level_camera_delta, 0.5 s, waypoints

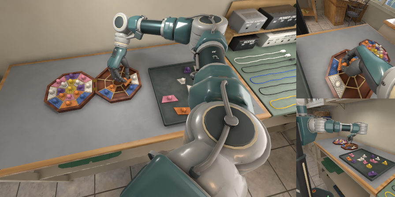R -110 470 412, 25 94 -22, -69 2 -72, 7, tips 15 34 124, 24 55 125, 7 59 125, -10 42 56, -22 42 51. Base. Head -46 57. Camera 1344, 0 84 54, 100 0 0

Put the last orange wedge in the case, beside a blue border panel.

R499531502501500499493t502515495i498493497m500492496r500500501l500500500 B500500500 E500500
